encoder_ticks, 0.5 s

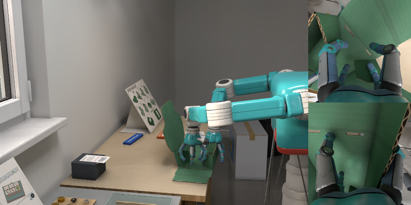R joints 80 26 -85 98 76 -77 -46, 402 -34 759, 5 0 -100, -71 71 -3, 126, tips 0 -74 122, 72 0 122, 0 72 123, -74 0 122. L joints 82 38 -83 90 86 -77 -19, 479 116 792, 0 0 -100, -5 100 0, 74, tips 0 39 123, 43 0 123, 0 -48 124, -38 0 122. Torso joints 367. Base. Camera 280 1746 1410, 22 -95 -21, -98 -22 -1
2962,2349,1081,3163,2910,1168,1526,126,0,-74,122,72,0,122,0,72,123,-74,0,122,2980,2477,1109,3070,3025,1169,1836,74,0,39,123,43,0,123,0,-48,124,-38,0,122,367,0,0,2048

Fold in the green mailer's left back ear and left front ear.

2951,2340,1080,3136,2933,1177,1483,118,0,-62,127,72,0,123,0,73,123,-69,0,124,2991,2495,1095,3148,3023,1170,1882,67,0,40,123,49,0,122,0,-40,123,-41,0,122,367,0,0,2048
